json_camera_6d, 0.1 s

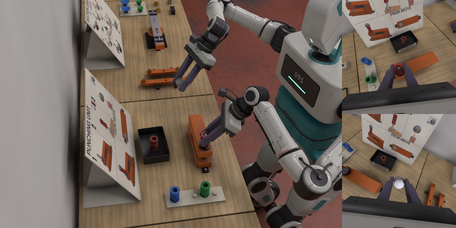R 32 -113 1514, -52 74 42, -46 -66 59, 39. L 114 85 1388, -58 54 61, 11 -69 72, 31. Base. Camera 1146, 1 -72 -69
{"right": {"position": [0.032, -0.113, 1.514], "rotation": [-0.718, -0.111, -0.688, -0.463, -0.662, 0.590], "gripper": 0.039}, "left": {"position": [0.114, 0.085, 1.388], "rotation": [-0.808, -0.483, -0.337, 0.113, -0.689, 0.716], "gripper": 0.031}, "base": [0.000, 0.000, 0.000]}

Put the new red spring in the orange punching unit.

{"right": {"position": [0.032, -0.113, 1.514], "rotation": [-0.717, -0.111, -0.688, -0.463, -0.662, 0.590], "gripper": 0.029}, "left": {"position": [0.114, 0.089, 1.392], "rotation": [-0.808, -0.483, -0.337, 0.113, -0.689, 0.716], "gripper": 0.052}, "base": [0.000, 0.000, 0.000]}
